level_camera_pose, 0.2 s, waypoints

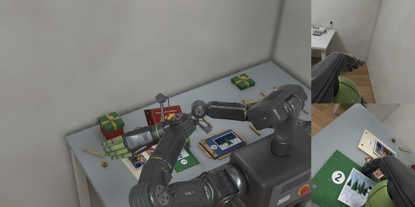R 91 1433 1374, 0 100 0, -89 0 -47, 82, tips 15 -2 124, 24 95 125, 6 95 125, -10 40 66, -21 39 60. L -123 1035 1051, -60 62 50, 73 17 67, 96, tips 15 12 123, 21 -106 124, 4 -106 125, -13 -107 122, -28 -104 102. Base. Camera 2250, 0 64 77, 100 0 0
R523858594500600500411500453082t500500500i500500500m500500500r500500500l500500500 L469759513440562550573517567096t500500500i500500500m500500500r500500500l500500500 B500500500

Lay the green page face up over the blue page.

R523858594500600500411500454082m500500501
